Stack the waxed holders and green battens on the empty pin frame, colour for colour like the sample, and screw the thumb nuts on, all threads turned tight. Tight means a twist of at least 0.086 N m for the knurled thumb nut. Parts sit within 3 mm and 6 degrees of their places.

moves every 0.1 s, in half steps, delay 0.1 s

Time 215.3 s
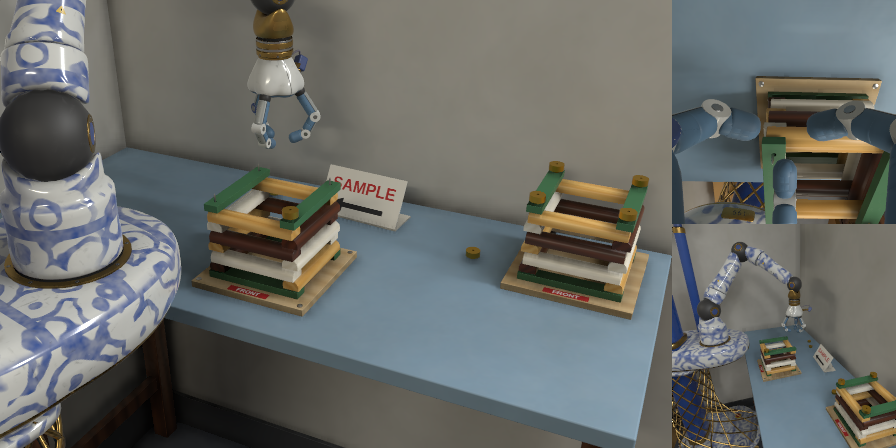C527 R475621566500600499571499430036t500474632i523513632m478514632e412520532

R489566595502404501500
R490574594504404501500
R489576591504404501500
R489576589504406501500
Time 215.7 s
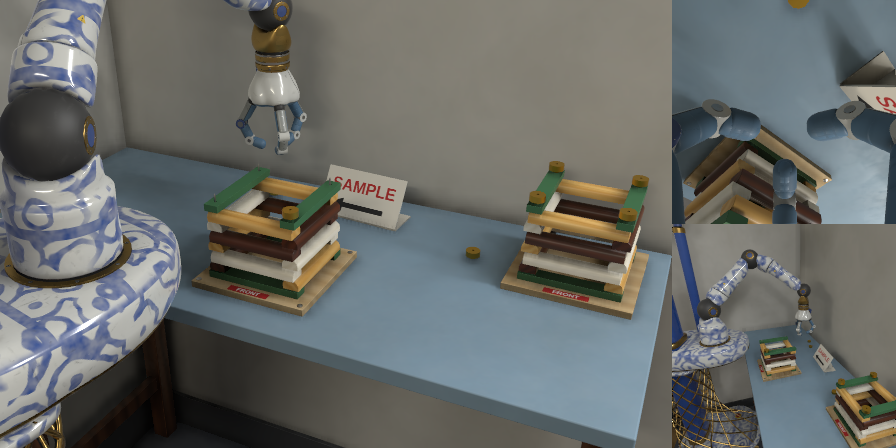C527 R472635587500600499600500494036t500474632i523513632m478514632e420532542

R491578585502414501500
R492578573502426501500
R496568545504452501500
R499552516504480499500e505536516
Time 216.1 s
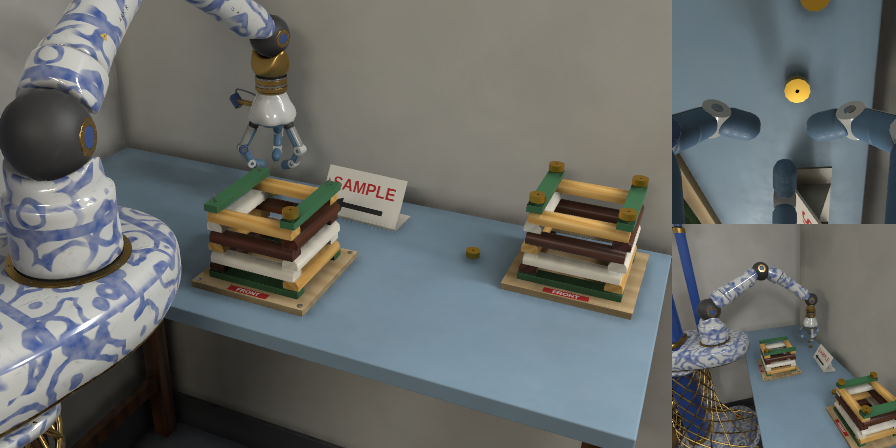C527 R470651604500600499586501551036t500474632i523513632m478514632e426547550

R501528503
R500510500
R501500498502500501500
hold
